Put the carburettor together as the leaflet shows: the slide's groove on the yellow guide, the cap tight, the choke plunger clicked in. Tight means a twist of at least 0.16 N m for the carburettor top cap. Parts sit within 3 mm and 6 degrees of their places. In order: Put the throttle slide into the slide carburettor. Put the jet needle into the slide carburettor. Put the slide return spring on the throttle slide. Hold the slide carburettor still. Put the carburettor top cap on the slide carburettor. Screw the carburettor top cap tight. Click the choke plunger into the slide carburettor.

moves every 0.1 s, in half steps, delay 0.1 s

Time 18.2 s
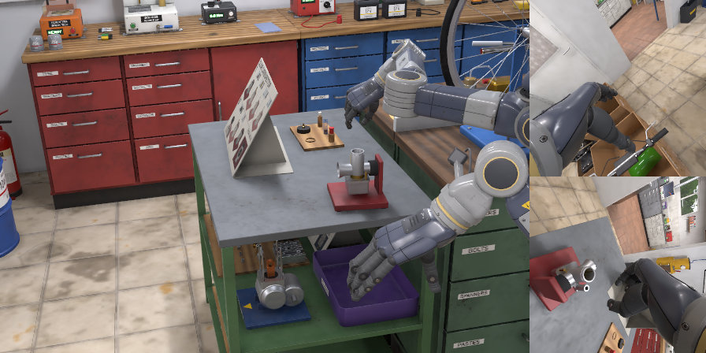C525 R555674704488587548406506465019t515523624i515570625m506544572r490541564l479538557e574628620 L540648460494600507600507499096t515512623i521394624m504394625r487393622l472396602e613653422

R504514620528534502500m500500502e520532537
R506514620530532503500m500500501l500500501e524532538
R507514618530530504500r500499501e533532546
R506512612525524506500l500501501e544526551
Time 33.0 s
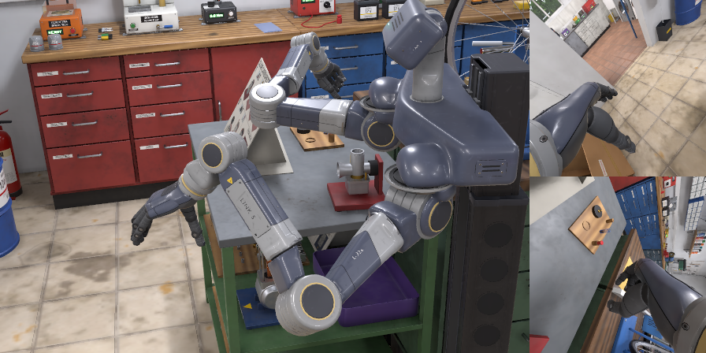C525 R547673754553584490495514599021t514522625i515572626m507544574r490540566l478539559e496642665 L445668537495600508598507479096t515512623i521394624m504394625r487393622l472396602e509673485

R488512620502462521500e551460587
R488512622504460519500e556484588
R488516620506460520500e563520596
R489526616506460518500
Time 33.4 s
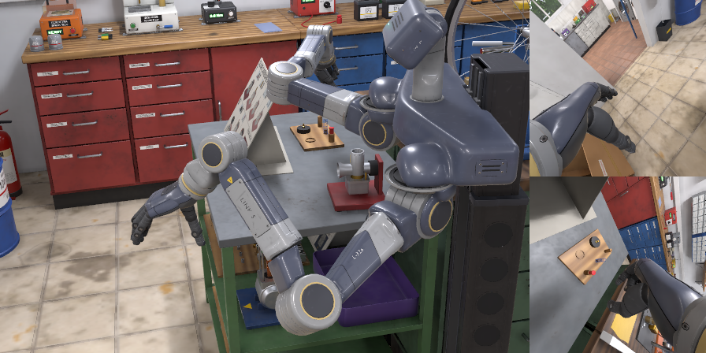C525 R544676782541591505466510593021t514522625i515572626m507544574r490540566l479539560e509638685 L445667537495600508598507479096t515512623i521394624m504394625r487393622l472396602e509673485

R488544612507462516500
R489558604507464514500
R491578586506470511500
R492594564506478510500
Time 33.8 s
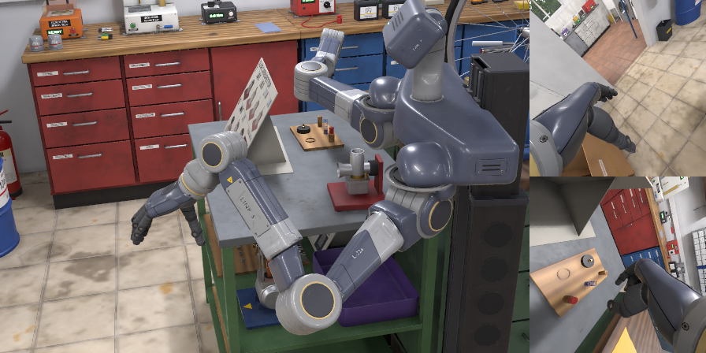C525 R542688805531594518442503582021t514522625i515572626m507544574r490540566l479539560e528644702 L445667537495600508598507479096t515512623i521394624m504394625r487393622l472396602e509673485

R492588535505488507500
R495570511e514532509
R496546501502498502500
R498524498
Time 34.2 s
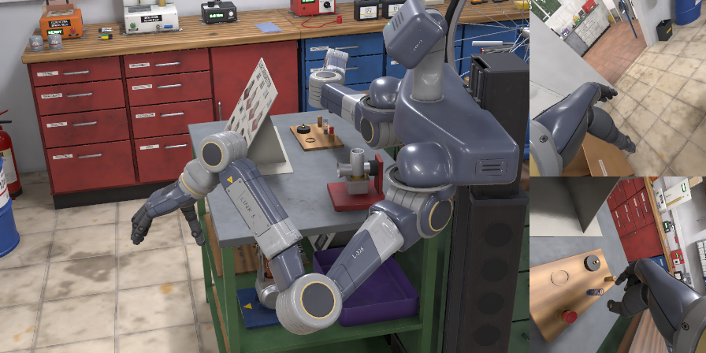C525 R541703811527594521438500578021t514522625i515572626m507544574r490540566l479539560e534652706 L445668537495600508598506479096t515512623i521394624m504394625r487393622l472396602e509673485

hold
hold
R500500498
hold
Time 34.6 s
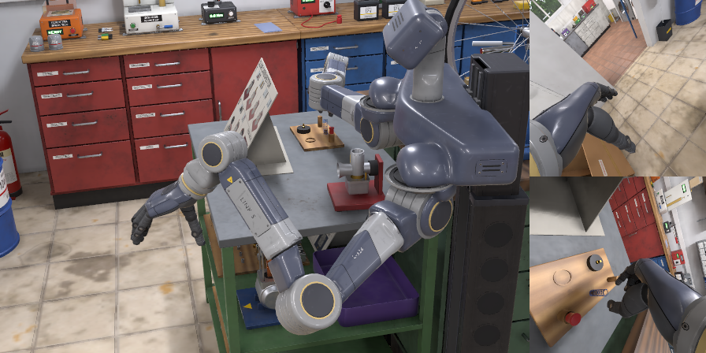C525 R541705811527594521438500578021t514522625i515572626m507544574r490540566l479539560e534652706 L445667537495600508598507479096t515512623i521394624m504394625r487393622l472396602e509673485

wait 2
R503496497
R503496495
R501496496
hold
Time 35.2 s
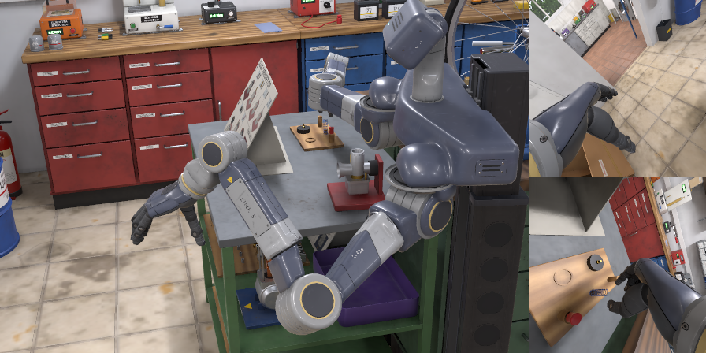C525 R541704810527594521438500578021t514522625i515572626m507544574r490540566l479539560e533652705 L445668537495600508598507479096t515512623i521394624m504394625r487393622l472396602e509673485

hold
hold
R503508497t501507500i500494500
R503518497
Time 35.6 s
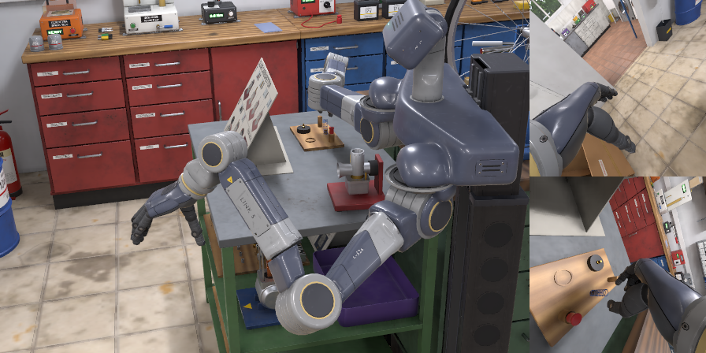C525 R541705810527594521438500578019t515523625i515571626m507544574r490540566l479539560e533653705 L445668537495600508598507479096t515512623i521394624m504394625r487393622l472396602e509673485

R501526496i500494500
R501526496t500506500i500494500
R502520498i500494500
R502512498t499505500i500494500
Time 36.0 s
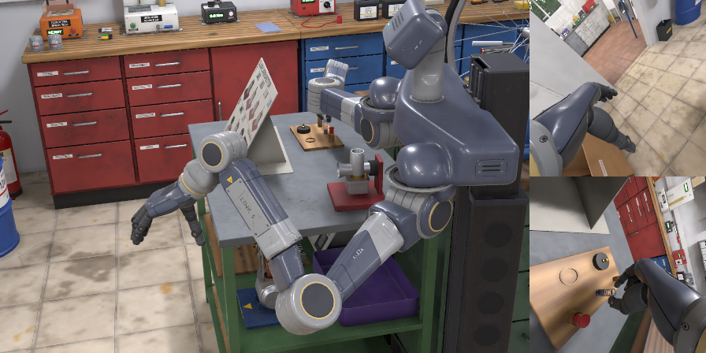C525 R541711810527594521438500578007t515531625i515563626m507544574r490540566l479539560e533656705 L445668537495600508598507479096t515512623i521394624m504394625r487393622l472396602e509673485

Rt500506500i501494500
Rt500502499i500498499
Rt501505498i501494498m500500498r500500499l500501499
R502500498m500500497r500500497l500500498
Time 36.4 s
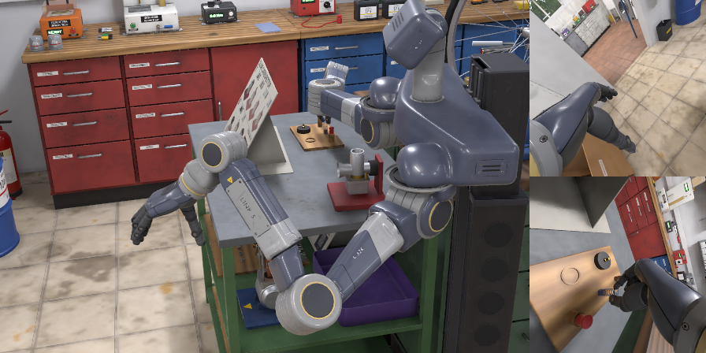C525 R541711810527594521438500578005t515533625i515560626m507544574r490540566l479539559e533656705 L445668537495600508598507479096t515512623i521394624m504394625r487393622l472396602e509673485

R502498498t501507498i501493498l500500497
R502490498i501494499m500500497r500500497l500500497
R503478497
R501456494m500500497r500501498l500501498
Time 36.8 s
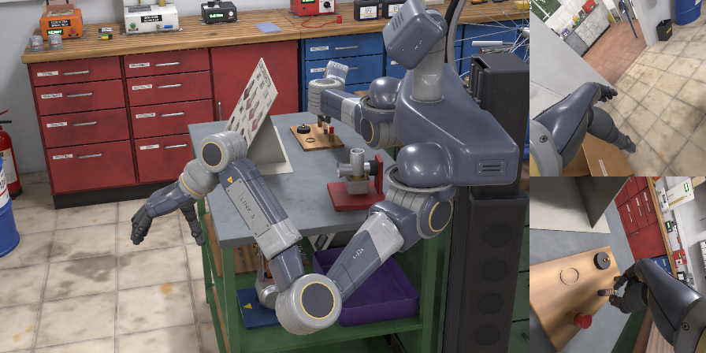C525 R541710810527594521438500578004t515533624i516560626m507544570r490540562l478539556e533655705 L445668537495600508598507479096t515512623i521394624m504394625r487393622l472396602e509673485

R503436488500502500500e485466493
R506428462499512504500e455454474
R509434430500522508500e423456450
R512448408500536510500e411462431
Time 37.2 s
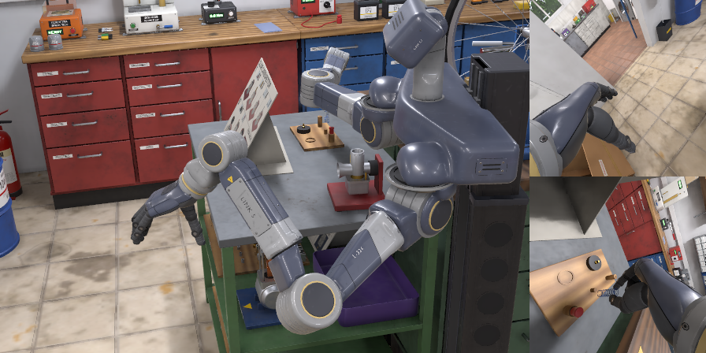C525 R542696802526595519445498583004t515533624i516560626m507544569r490541561l478540555e523646699 L445667537495600508598507480096t515512623i521394624m504394625r487393622l472396602e509673485

R514464397497548512500
R515472393497556512500
R517474395495560511500e434494420
R516474399495560511500e445496422
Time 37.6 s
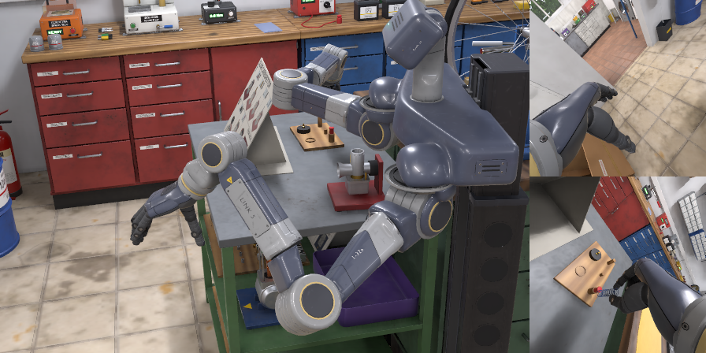C525 R544689779522597508482495598004t515533624i516560626m507544569r490541561l478540555e506642682 L445668537495600508598506480096t515512623i521394624m504394625r487393622l472396602e509673485

R516472401494560509500
R516474399493560505500
R516474399493562503500
R516474401493562503500e474524443
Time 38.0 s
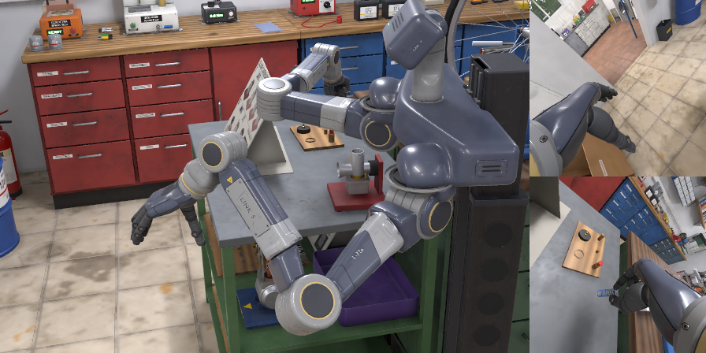C525 R547684756517598496528499596004t515533624i516560626m507544569r490541561l478540555e497646666 L445668537495600508598507479096t515512623i521394624m504394625r487393622l472396602e509673485

R516474401492562500500e479516446
R516476399492560498500
R516476399491560496500
R516474401489562495500
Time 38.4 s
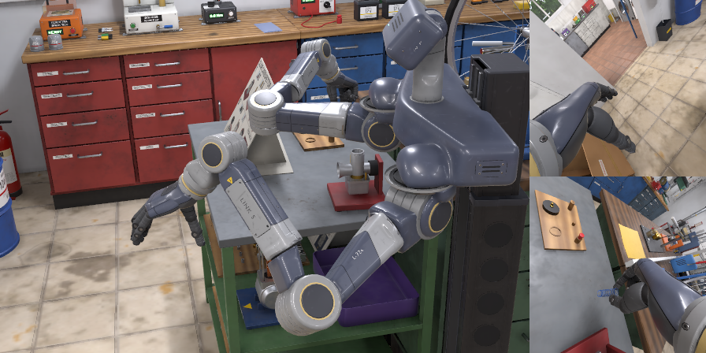C525 R549679734513598484567503574004t515533624i516560626m507544569r490541561l478540555e493650656 L445668537495600508598507479096t515512623i521394624m504394625r487393622l472396602e509673485

R516474401489562494500e495516478 Le500500502
R516476399488560491500e495512478
R517476395488558489500e496516481
R516480391490550490500e496520472
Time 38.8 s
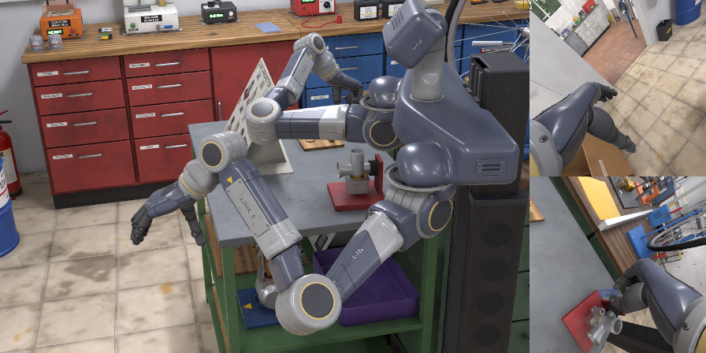C525 R552673711508596472593503537004t515533624i516560626m507544569r490541561l478540555e491654651 L445668537495600508598507480096t515512623i521394624m504394625r487393622l472396602e509673485

R516484389490538492500e496520464
R515492405493524494500e495520456
R511504431497512497500t502506499r500501499e498520461
R507512461e500516471
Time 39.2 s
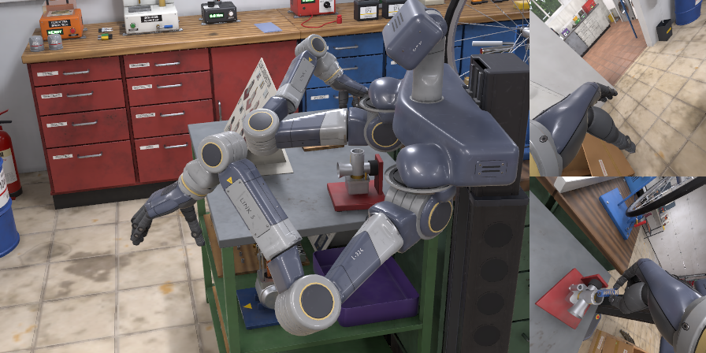C525 R554672690506594468598500518004t515533624i516560626m507544569r490541561l478540555e490658642 L445667536495600508598507479096t515512623i521394624m504394625r487393622l472396602e509673485

R505512485
R502508498
R502502502498500500500
R502500500
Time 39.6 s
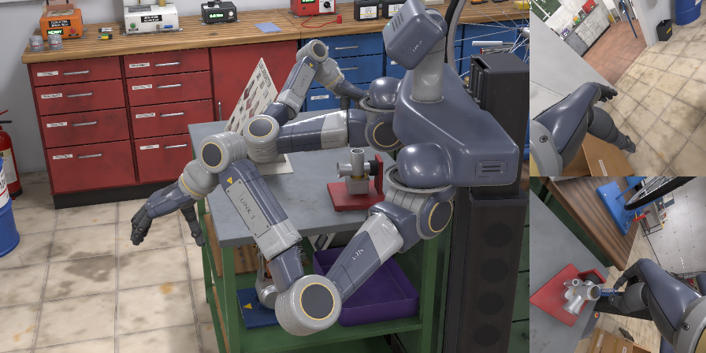C525 R554674688506594467598500518004t516533625i516560626m507544569r490541560l478540555e491659640 L445668537495600508598507479096t515512623i521394624m504394625r487393622l472396602e509673485

hold
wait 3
R502500502
hold
hold
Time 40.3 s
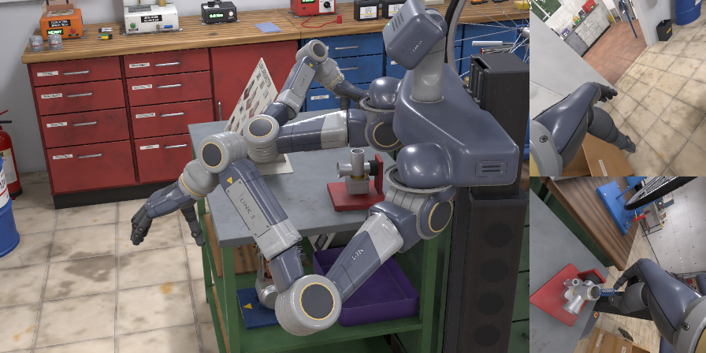C525 R554674688506594466598500517004t516533625i516560626m507544569r490541560l478540555e491660641 L445668536495600508598507479096t515512623i521394624m504394625r487393622l472396602e509673485

R504508501
R503516503
R502526502
R502534500t500506499
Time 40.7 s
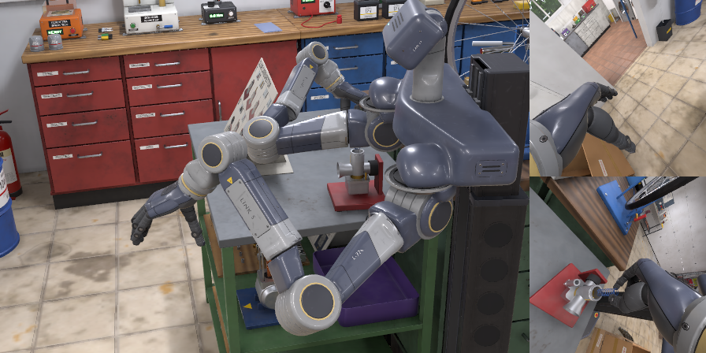C525 R554676689506594466598500517004t516533625i516560626m507544569r490541560l478540555e491662640 L445668536495600508598507479096t515512623i521394624m504394625r487393622l472396602e509673485

R502538498
R502536500
R502530500e504516491
R502522500e502510490
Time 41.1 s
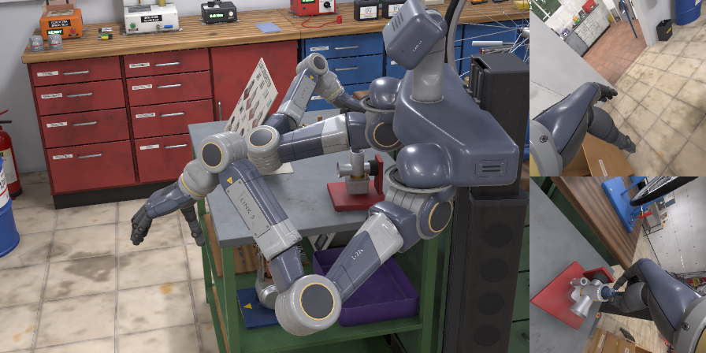C525 R554685689506594466598500517004t516533625i516560626m507544569r490541560l478540555e492667638 L445668536495600508598507479096t515512623i521394624m504394625r487393622l472396602e509673485

R502512500
hold
hold
Rt500503499i500497499
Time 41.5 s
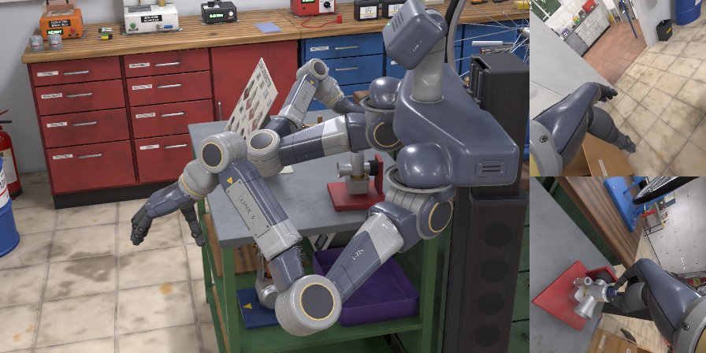C525 R555687689506594466598500517005t515533625i515560626m507544569r490541560l478540555e492668638 L445668536495600508598507479096t515512623i521394624m504394625r487393622l472396602e509673485

R502502500t501500500i500499500
Rt500498500i500502500
Rt500497500i500503500
Rt501496500i500505500
Rt500492500i499509500m500500501r500500501l500500501
Ri499510500m500499503r500500502l500500502
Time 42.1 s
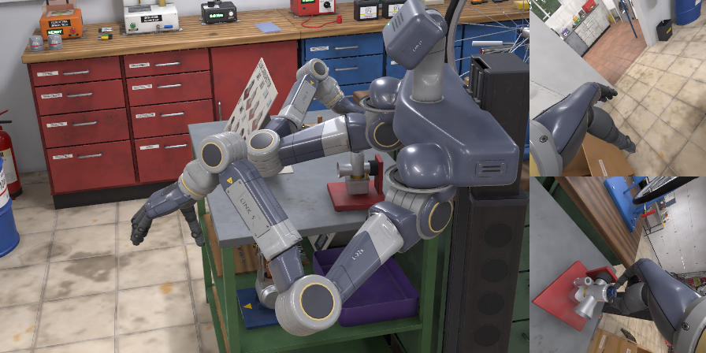C525 R554687689506594466598500517010t515528625i516563626m507544569r490541561l478540555e492668638 L445668536495600508598507480096t515512623i521394624m504394625r487393622l472396602e509673485

Rt499497499i499510499m500499504
R502500498t500500499i500502499r500500502
R502496498t500499500i500501500m500500502r500500502l500500502
R502478500t500490500i500508501m500500502r500500502
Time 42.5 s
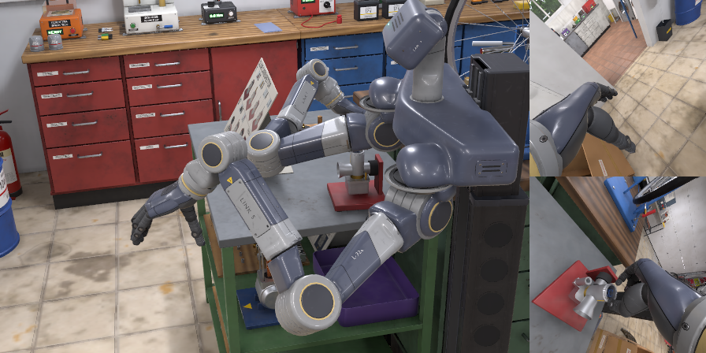C525 R555687688506594466598500517017t515525624i515571625m507543573r490541563l478540557e492668638 L445668536495600508598507479096t515512623i521394624m504394625r487393622l472396602e509673485

R501458506t500483500i500515500r500500502
R501446533502492502500l501500501
R500446566505484503500r500499501e495450540
R498478592511470505500r500499501e500466537
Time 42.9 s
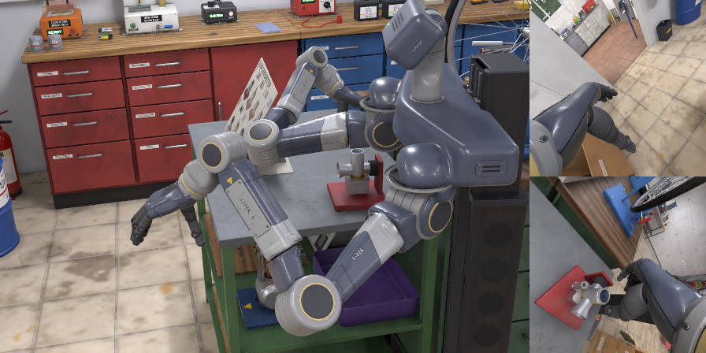C525 R554676696507595468597501523040t515509624i515585625m507543574r490541565l478540559e491660644 L445668536495600508598507479096t515512623i521394624m504394625r487393622l472396602e509673485

R497512608515456505500l500499501e501488523
R495526605517448506500l500499501e501498513
R495526599518442504500e502500509
R496526593518440502500e500502502
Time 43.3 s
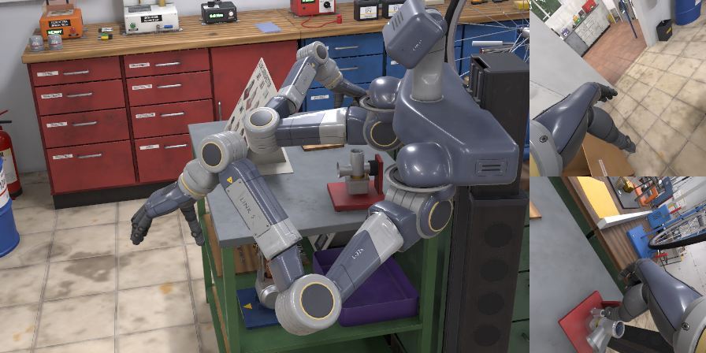C525 R553680720513598483582500558042t515508624i515586625m507543574r490540566l478539560e491657649 L445668537495600508598507479096t515512623i521394624m504394625r487393622l472396602e509673485

R496524591518440500500e501498506
R496524593517440496500e501498513
R496526593516440493500e502496519
R494526593516440491500e506496530 Le498500502
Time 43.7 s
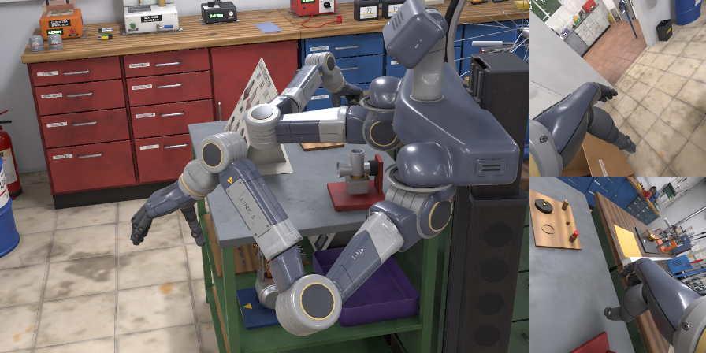C525 R553686741519598501548490587042t515508624i515586625m507543574r490540566l478539560e492656654 L445668536495600508598507479096t515512623i521394624m504394625r487393622l472396602e509673485

R490524592515440487500e508496537 Le498498502
R486524591514440485500
R482524590512442482500
R478526589511442480500
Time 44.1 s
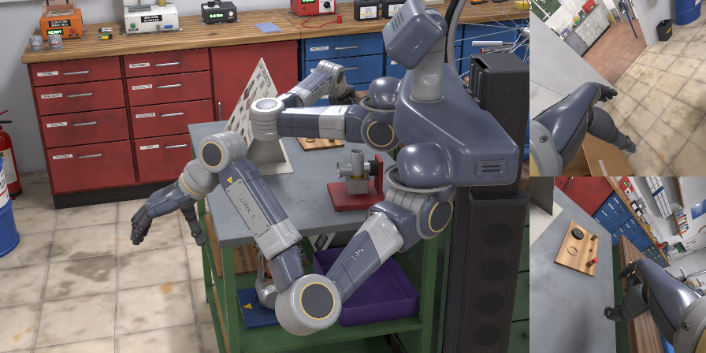C525 R550691762526595519503479598042t515508624i515586625m507543574r490540566l478539560e495656664 L445667537495600508598507479096t515512623i521394624m504394625r487393622l472396602e509673485

R472526590511442478500
R468524589509444475500e529536554
R465524586508446473500e534536552
R459524583508446471500e536538549
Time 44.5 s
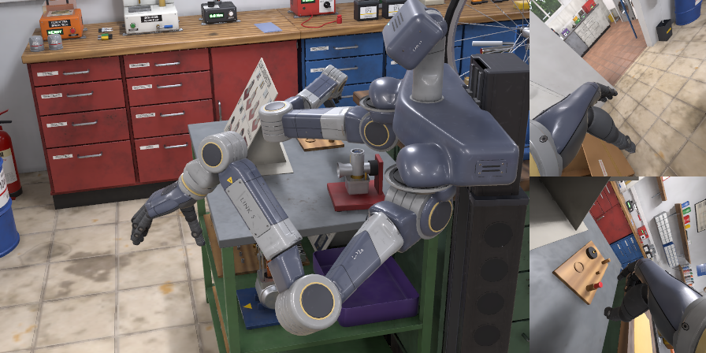C525 R543695783531588537459478588042t515508624i515586625m507543574r490540566l478539560e502663677 L445668537495600508598507479096t515512623i521394624m504394625r487393622l472396602e509673485

R453522582507446467500e541536548
R447524583506448464500e546530551
R443530584505452466500e550520552
R446538580504464472500e552512550
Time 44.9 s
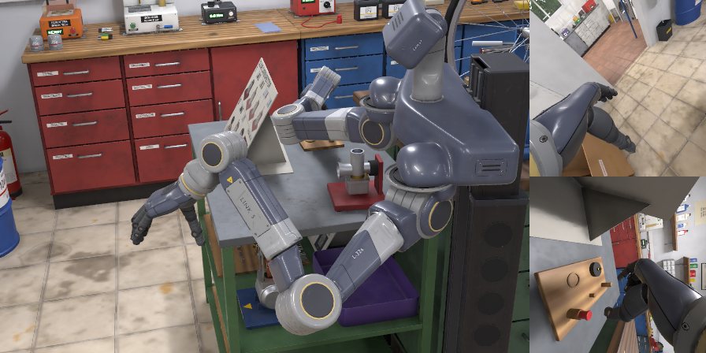C525 R532700803536577552425491565042t515508624i515586625m507543574r490540566l478539560e513668689 L445668537495600508598507479096t515512623i521394624m504394625r487393622l472396602e509673485

R449544575503474478500e558508552
R459548558503482486500e556508545
R473552537501490494500
R486544517502496498500
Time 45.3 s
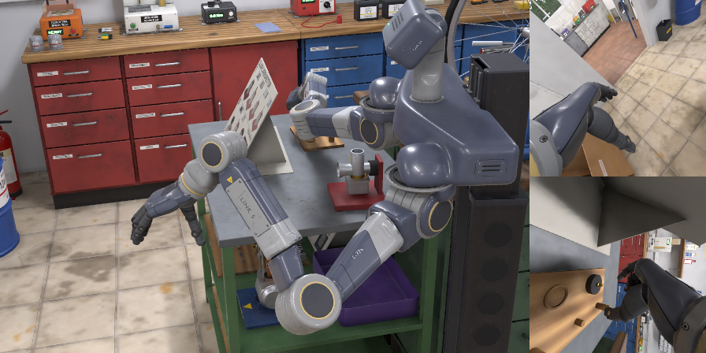C525 R523710817537573558416500554042t515508624i515586625m507543574r490540566l478539560e525670698 L445667537495600508598507479096t515512623i521394624m504394625r487393622l472396602e509673485

R495528505502498500500
R500512498
R503504497
hold
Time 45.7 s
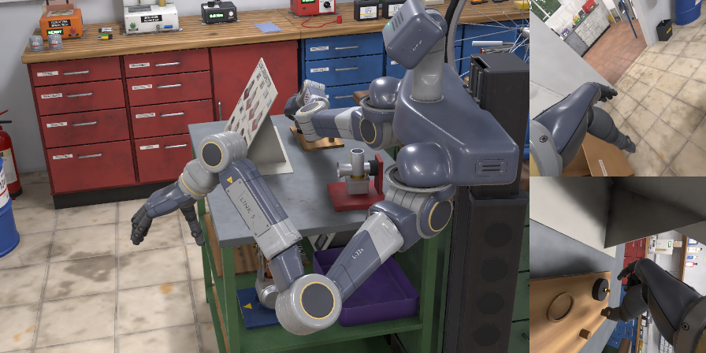C525 R522714818537572559416500554042t515508624i515586625m507543574r490540566l478539560e526671699 L445668537495600508598507479096t515512623i521394624m504394625r487393622l472396602e509673485

hold
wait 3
R503496497
hold
hold
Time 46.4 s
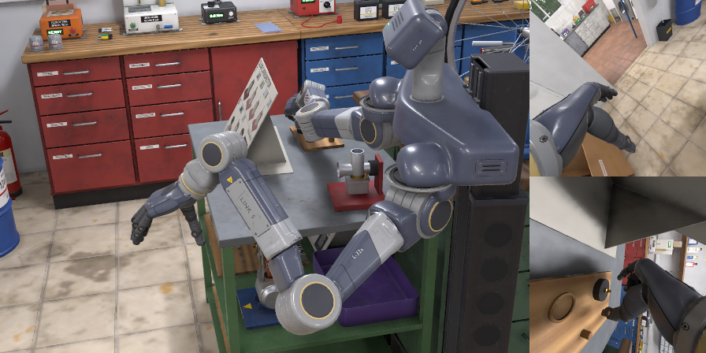C525 R522714817537572559415500553042t515508624i515586625m507543574r490540566l478539560e526672699 L445668537495600508598507479096t515512623i521394624m504394625r487393622l472396602e509673485

hold
R501508496t500504500i500494500
R501518496
R500524498t500504500i500494500
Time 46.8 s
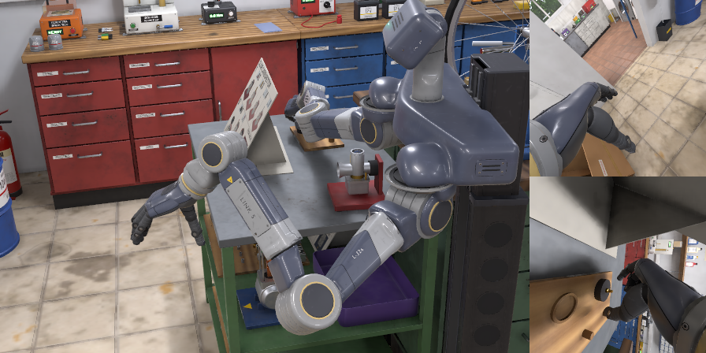C525 R522717817537572559415500553037t515510624i515582625m507543574r490540566l478539560e526673699 L445668537495600508598507479096t515512623i521394624m504394625r487393622l472396602e509673485

R502524498t500504500i500495500
R502520498i500495500
R503512497t500503500i500495500
R503504497t500504500i500496500
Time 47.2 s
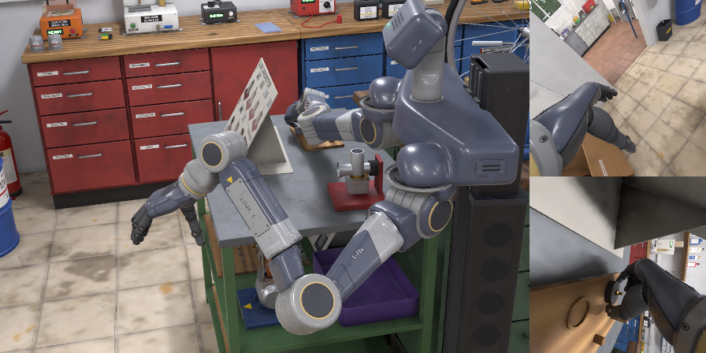C525 R522721817537572559415500553031t515514624i515576625m507543574r490540566l478539560e528675699 L445667537495600508598507479096t515512623i521394624m504394625r487393622l472396602e509673485

Rt500504500i500496500
R500498498t500501500i500499500
Rt501505500i501495500m500500498r500500499l501500499
Rm500500497r500500497l501500497
R502492498t501507499i501494499m500500497
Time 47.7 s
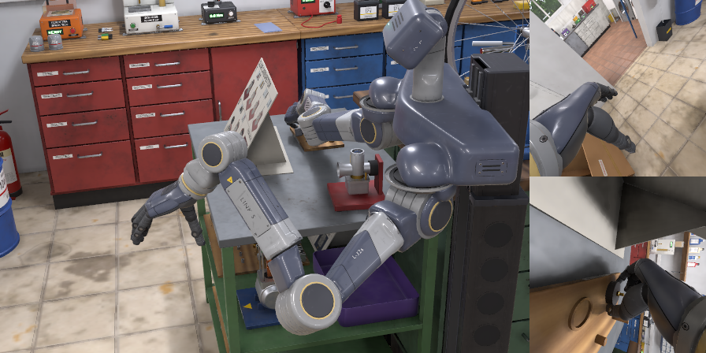C525 R522722817537572559415500553029t515515625i515574625m507543573r490540565l479539559e528675699 L445668537495600508598507479096t515512623i521394624m504394625r487393622l472396602e509673485

R503482497t501507499i501494499m500500497r500500497
R504464493i500493499m500500497r500500497l500500497
R504450482m500500497
R511448457m500500497r500501498l500501498e447488464
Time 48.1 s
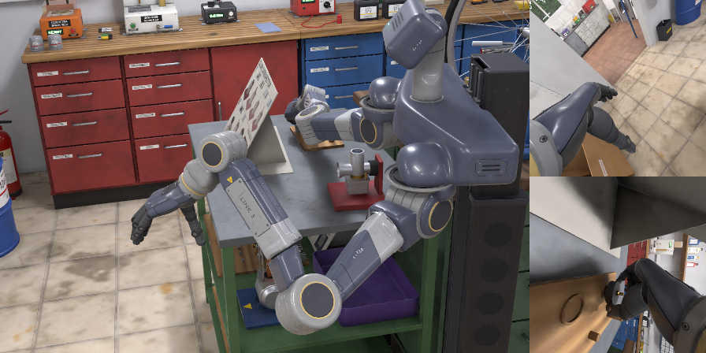C525 R522715816537572559415500553028t515516624i515574625m507543569r490540561l479539555e524673697 L445667537495600508598507479096t515512623i521394624m504394625r487393622l472396602e509673485

R518454436
R520460429
R518466434m500501499r500501499l500501499
R515478452
